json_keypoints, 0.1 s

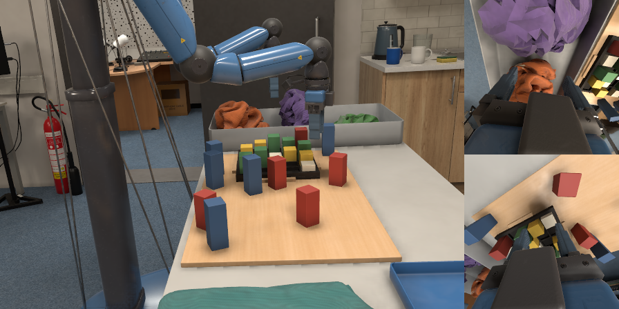R 553 -120 139, -1 0 -100, -31 -95 0, 55. L 454 281 185, 0 0 -100, 0 -100 0, 94. Base. Camera 382 -1309 480, -6 95 -32, 100 4 -6
{"right": {"points": [553.8, -120.0, 259.3, 564.8, -84.1, 139.4, 541.6, -155.2, 139.3]}, "left": {"points": [454.2, 281.4, 305.1, 454.2, 224.4, 185.1, 454.2, 338.4, 185.1]}, "base": [0.0, 0.0, 0.000]}

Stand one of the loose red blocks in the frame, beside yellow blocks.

{"right": {"points": [579.6, -165.9, 254.0, 595.7, -132.0, 134.0, 564.1, -199.8, 134.0]}, "left": {"points": [454.0, 281.7, 305.2, 454.0, 224.7, 185.2, 454.0, 338.7, 185.2]}}
